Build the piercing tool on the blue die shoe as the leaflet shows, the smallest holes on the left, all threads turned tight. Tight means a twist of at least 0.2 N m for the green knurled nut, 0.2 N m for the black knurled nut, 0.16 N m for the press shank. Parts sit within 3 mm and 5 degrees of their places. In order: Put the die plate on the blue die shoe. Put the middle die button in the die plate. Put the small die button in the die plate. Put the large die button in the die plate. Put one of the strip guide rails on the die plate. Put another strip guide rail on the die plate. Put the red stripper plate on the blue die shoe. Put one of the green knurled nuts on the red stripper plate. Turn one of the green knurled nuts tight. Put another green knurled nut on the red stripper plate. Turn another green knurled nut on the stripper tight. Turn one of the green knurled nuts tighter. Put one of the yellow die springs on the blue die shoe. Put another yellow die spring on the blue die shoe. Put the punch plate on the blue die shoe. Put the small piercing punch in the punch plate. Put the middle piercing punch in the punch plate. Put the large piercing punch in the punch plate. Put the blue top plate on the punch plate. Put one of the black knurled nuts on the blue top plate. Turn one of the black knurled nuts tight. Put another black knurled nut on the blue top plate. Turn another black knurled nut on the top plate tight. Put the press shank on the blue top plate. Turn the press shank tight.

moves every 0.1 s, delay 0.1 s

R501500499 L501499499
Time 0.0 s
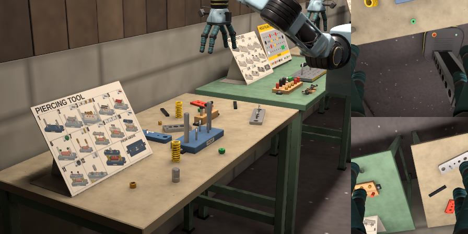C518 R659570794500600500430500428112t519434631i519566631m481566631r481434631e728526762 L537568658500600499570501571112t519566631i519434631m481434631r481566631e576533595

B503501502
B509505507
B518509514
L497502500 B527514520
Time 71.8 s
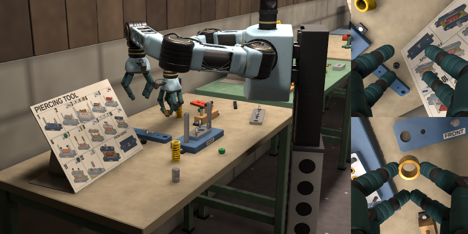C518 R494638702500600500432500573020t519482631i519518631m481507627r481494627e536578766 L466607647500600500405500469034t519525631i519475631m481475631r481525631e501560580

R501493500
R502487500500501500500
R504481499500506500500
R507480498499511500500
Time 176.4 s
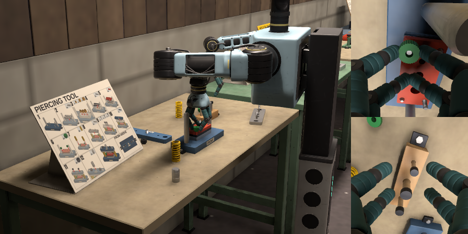C518 R539639774500600499597500474038t519473631i519527631m481527631r481473631e615574770 L520648682500600500410500544017t519516630i519483630m481496626r481506626e494575612

hold
hold
L501499498
hold
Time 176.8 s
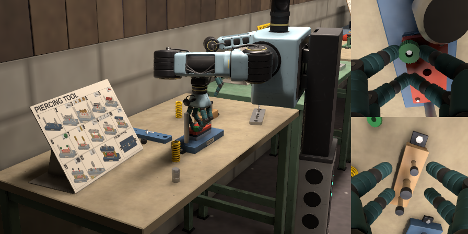C518 R539639774500600500597500474038t519473631i519527631m481527631r481473631e615574770 L521648681500600500425500567017t519516630i519483630m481496626r481506626e493574612

hold
L502499496500513500500
L503499495500525500500
L504499494500535500500
L504499493500539500500
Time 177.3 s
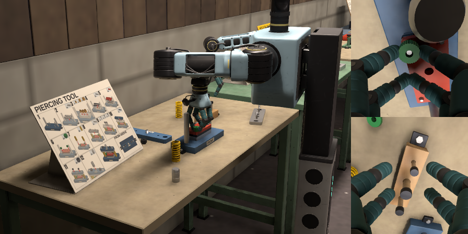C518 R539639774500600499597500474038t519473631i519527631m481527631r481473631e615574770 L522648681500600500433500574017t519516630i519483630m481496626r481506626e493574612

L503499492500540500500
L502499492500539500500
L501499494500528500500
Le499494499
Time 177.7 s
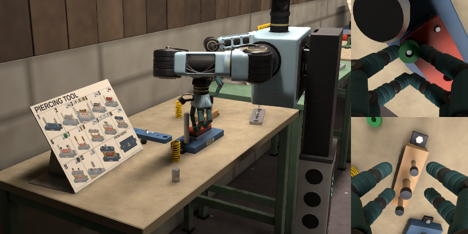C518 R539639774500600499597500474038t519473631i519527631m481527631r481473631e615574770 L523648679500600500470500595017t519516630i519483630m481496626r481506626e493574611

L500499497
Li500538476
L500499498500501500500
hold
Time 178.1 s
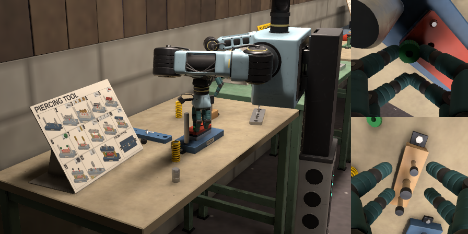C518 R539639774500600499597500474038t519473631i519527631m481527631r481473631e615574770 L523648679500600500483500599017t519516630i519483630m481496626r481506626e493572611

hold
hold
L500499496501512500500
L500499494501524500500
L499499493501534500500
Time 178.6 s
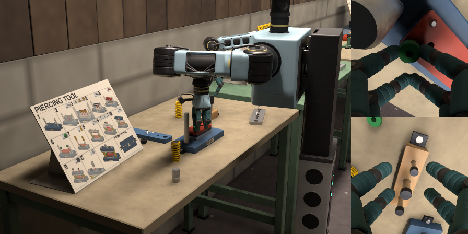C518 R539639774500600500597500474038t519473631i519527631m481527631r481473631e615574770 L523648678500600500484500599017t520516630i519483630m481496626r481506626e493572611

L499499493500536500500
L499499494500528501500
hold
hold
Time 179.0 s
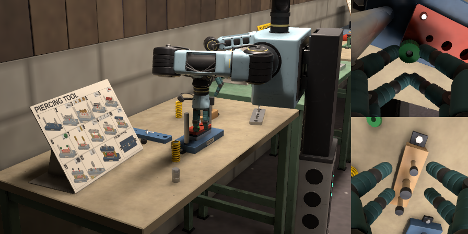C518 R539639774500600500597500474038t519473631i519527631m481527631r481473631e615574770 L523648677500600500521500598017t520516630i519483630m481496626r481506626e493572609

Li501539475
Li501538476
Lt499475488i501538476
L502499497500507500500i501538476
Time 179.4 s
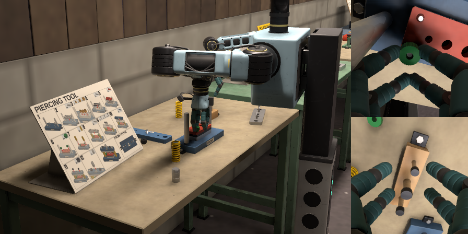C518 R538639774500600499597500474038t519473631i519527631m481527631r481473631e615574770 L522648677500600500527500596017t520516630i519483630m481496626r481506626e493571609

L501499495500519499500i501538476
L500499495500523499500i502538476
L501499495500518500500i502538476
L502499496500510500500i502537476
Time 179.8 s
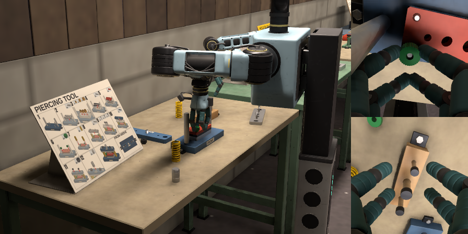C518 R539639774500600499597500474038t519473631i519527631m481527631r481473631e615574770 L522648676500600500538500593016t519516630i519484630m481496626r481506626e492571609

Li502537476
Li502537476
Li502537476
R501497498 Lt499481492i502530484m500519489r500481489
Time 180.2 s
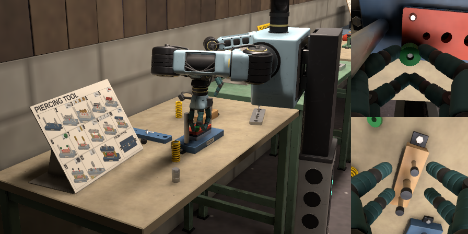C518 R539639774500600499597500474038t519473631i519527631m481527631r481473631e615574770 L522648676500600500548500588016t520516630i519484630m481496626r481506626e492571608

R501491499500499500500 Lt499493498i501511496m500507497r500493497
R500484501500497500500 Lt500501500i500499500m500499500r500501500
R495481508500491500500 Lt500503500i500497500m500497500r500503500
R489483517500484500500 L502499498t500503500i500496500m500496500r500504500
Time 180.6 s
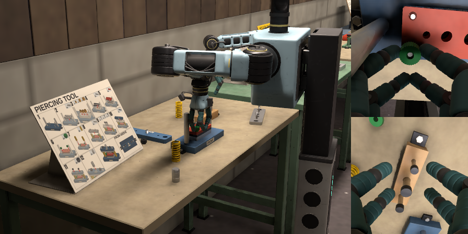C518 R539636775500600499597500476038t519473631i519527631m481527631r481473631e615574770 L522648676500600500549500587021t520519631i519482631m481494627r481508627e492571608

R482498528501474500500
R478516535501467500500 Li500499500
R479536534501469500500 Lt499500500i500499500m500493501r500505501
R484547527501475501500 L500499499t499503500i500497500m500488503r500510503
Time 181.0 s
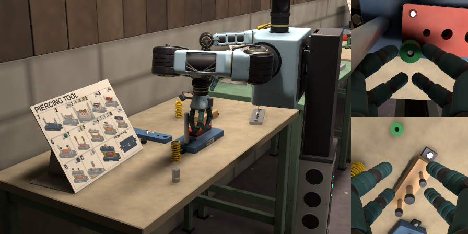C518 R534635782500600499600500499038t519473631i519527631m481527631r481473631e609575771 L522648675500600500549500587026t520521631i519479631m481491627r481511627e492571608

R491545516501484501500 L501493498i500496500m500488503r500511503
R496535507 L502484496m500490503r500509503
R499521502 L504471486t499502501r500506502
L506462473t499501500m500496501r500504501
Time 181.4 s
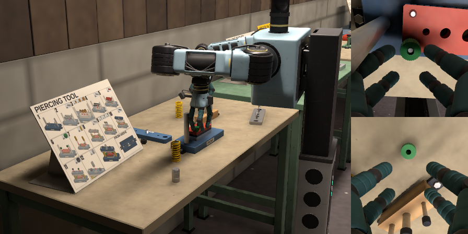C518 R530649789501600499598500521038t519473631i519527631m481527631r481473631e603579771 L522646675500600500549500587032t519524631i519476631m481479630r481521630e492570608

L505464456500501500500
R501500498 L503472443500502500500
L494484438
L483493439499502499500e507495433
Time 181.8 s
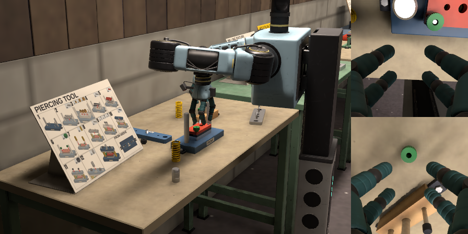C518 R530652790500600500598500522038t519473631i519527631m481527631r481473631e602579771 L523635664500600501549499587033t519525631i519475631m481476631r481524631e491565596

L469498446499502499500e512497435
L457500454499502499500
L449503465499502500500
L447506474499502500500
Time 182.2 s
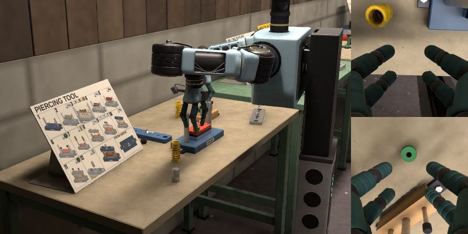C518 R530652789500600500598500522038t519473631i519527631m481527631r481473631e602579771 L515634647500600501551499586033t519525631i519475631m481475631r481525631e494563574

L457512483
L470515490
L484513495
hold
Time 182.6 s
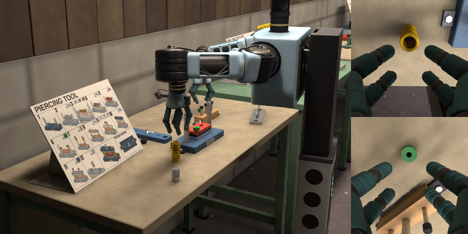C518 R530652789500600500598500522038t519473631i519527631m481527631r481473631e602579771 L500637641501600501553499585033t519525631i519475631m481475631r481525631e497566566

hold
hold
hold
R500502499
R500507499
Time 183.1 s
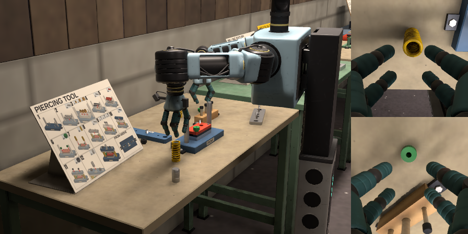C518 R530652789500600500598500522038t519473631i519527631m481527631r481473631e602579771 L499639640500600500553500585033t519525631i519475631m481475631r481525631e497566565

R500514500
R500521500
R500525500
R500526500t500506500i500494500m500494500r500505500
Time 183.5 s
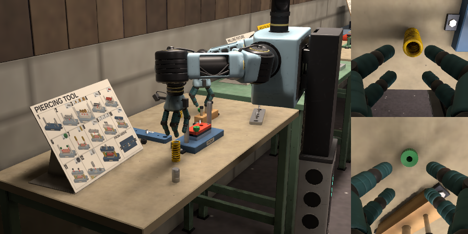C518 R529657790500600500598500522038t519473631i519527631m481527631r481473631e601580771 L499639640500600500553500585033t519525631i519475631m481475631r481525631e497566565

R500522500t500512500i500488500m500488500r500512500
R501516499t500512500i500488500m500488500
R501509499t500503500i500497500m500497500r500503500
Rt500504498i500492497m500493497r500507497
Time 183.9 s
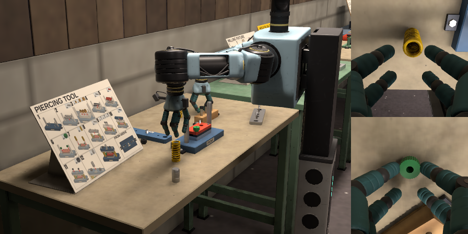C518 R529663790500600500598500522021t519482631i519519632m481517631r481483631e599583770 L498639640500600500553500585033t519525631i519475631m481475631r481525631e497566565

Rt500511495i500481492m500484493r500516493
Rt500517492i500474487m500476488r500523488
Rt500516493m500482491r500518491
Rt500517493i500473487m500487493r500513493
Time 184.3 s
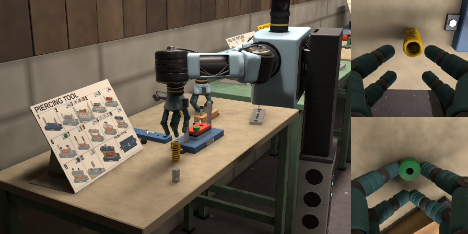C518 R529664790500600500598500522018t519483630i519518630m481505626r481494626e599583770 L499639640500600500553500585033t519525631i519475631m481475631r481525631e497566565

Rr500513494
R501498499
R501492499
R501484497
R500468489
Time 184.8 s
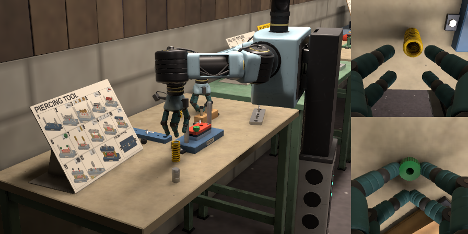C518 R529664790500600500598500522018t519483630i519518630m481505626r481494626e599583770 L499639640500600500553500585033t519525631i519475631m481475631r481525631e497566565

R499454478500501500500
R498443461500502500500
R498438446500503499500e510483502
R497436434500503499500e504482502
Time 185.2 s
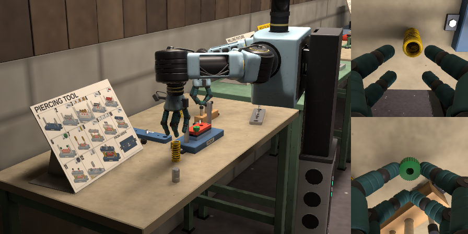C518 R529652784499600500598501521018t519483630i519518630m481505626r481494626e603579771 L499639640500600500553500585033t519525631i519475631m481475631r481525631e497566565

R497437428500503499500
R497443425499504499500
R498451424499504499500
R498466424499504499500
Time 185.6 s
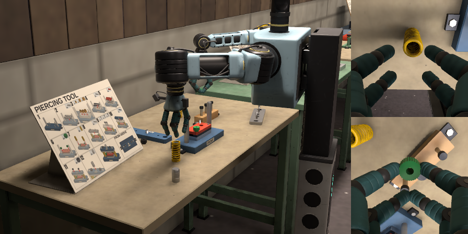C518 R527632763499600501598501517018t519483630i519518630m481505626r481494626e604574771 L499639640500600500553500585033t519525631i519475631m481475631r481525631e497567566

R498480423499504499500
R497491423499504499500 L501500499
R497496423499504499500
R497498423499504499500
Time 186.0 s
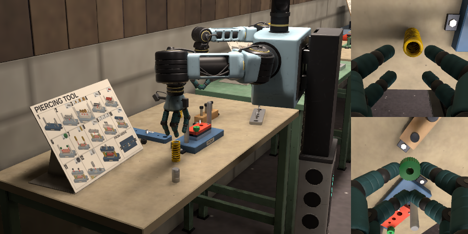C518 R526624742500600501599500513018t519483630i519518630m481505626r481494626e595573771 L499638640500600500553500585033t519525631i519475631m481475631r481525631e497567566

R497501423499504500500e451500486
R497508425499504500500
R498518429499503500500
R499532442499503500500
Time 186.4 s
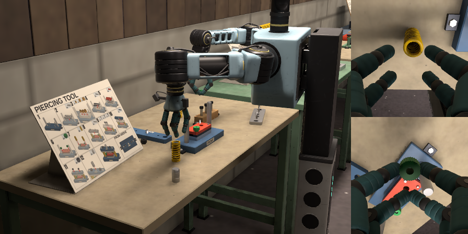C518 R524624715500600501600500508018t519483630i519518630m481505626r481494626e580573767 L499639640500600500553500585033t519525631i519475631m481475631r481525631e497566566

R500542456
R501541473
R501532486
R501520494
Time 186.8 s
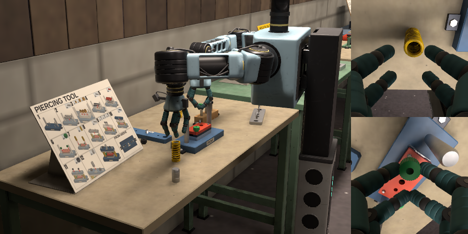C518 R523635699501600501600499505018t519483630i519518630m481505626r481494626e568578761 L498639640500600500553500585033t519525631i519475631m481475631r481525631e497566565

hold
hold
hold
hold
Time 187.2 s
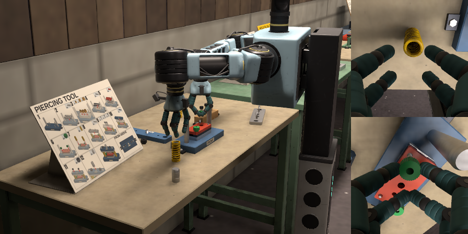C518 R523640698500600500600500506018t519483630i519518630m481505626r481494626e568581760 L499639640500600500553500585033t519525631i519475631m481475631r481525631e497566565

hold
hold
R502499501
hold
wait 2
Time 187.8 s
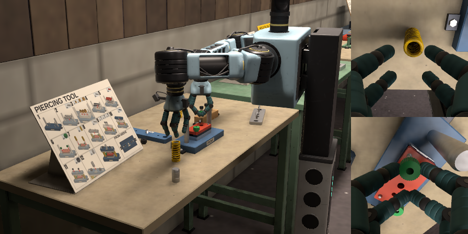C518 R523640698500600500600500506018t519483630i519518630m481505626r481494626e568581760 L498639640500600500553500585033t519525631i519475631m481475631r481525631e497566565

R501500500
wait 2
R501503500500501500500
R500507501
R500509501
R501510500
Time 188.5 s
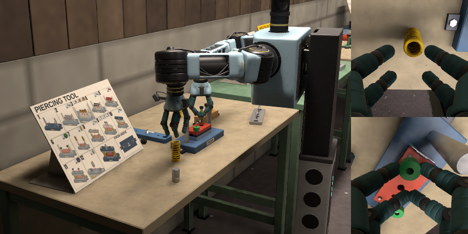C518 R523642698500600500600500505018t519483630i519518630m481505626r481494626e568581760 L498639640500600500553500585033t519525631i519475631m481475631r481525631e497566565

R501509500
R501508500
R501506500
R501504500
